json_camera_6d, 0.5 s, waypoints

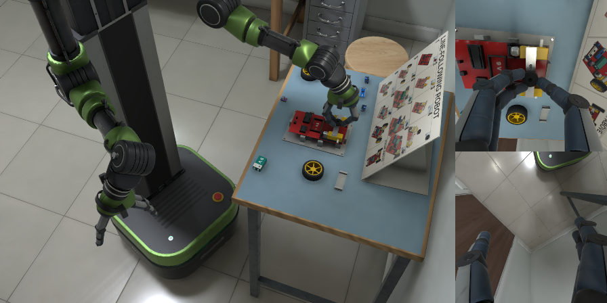R -253 182 1230, 5 60 80, 82 -48 32, 126, tips 0 -75 146, 12 74 147, -12 74 147. L 342 -93 1529, 5 60 80, 93 27 -26, 15, tips 0 17 145, 12 -17 147, -12 -11 146. Base. Camera 2059, -5 -60 -80
{"right": {"position": [-0.253, 0.182, 1.230], "rotation": [-0.576, -0.636, 0.514, 0.816, -0.483, 0.317], "gripper": 0.126, "thumb": [0.000, -0.075, 0.146], "index": [0.012, 0.074, 0.147], "middle": [-0.012, 0.074, 0.147]}, "left": {"position": [0.342, -0.093, 1.529], "rotation": [0.373, -0.754, 0.541, 0.926, 0.269, -0.265], "gripper": 0.015, "thumb": [0.000, 0.017, 0.145], "index": [0.012, -0.017, 0.147], "middle": [-0.012, -0.011, 0.146]}, "base": [0.000, 0.000, 0.000]}

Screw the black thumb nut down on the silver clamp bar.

{"right": {"position": [-0.252, 0.182, 1.230], "rotation": [-0.576, -0.636, 0.514, 0.816, -0.483, 0.318], "gripper": 0.126, "thumb": [0.000, -0.075, 0.146], "index": [0.012, 0.074, 0.147], "middle": [-0.012, 0.074, 0.147]}, "left": {"position": [0.343, -0.093, 1.532], "rotation": [0.221, -0.785, 0.578, 0.974, 0.150, -0.168], "gripper": 0.019, "thumb": [0.000, 0.021, 0.145], "index": [0.012, -0.020, 0.147], "middle": [-0.012, -0.015, 0.146]}, "base": [0.000, 0.000, -0.001]}
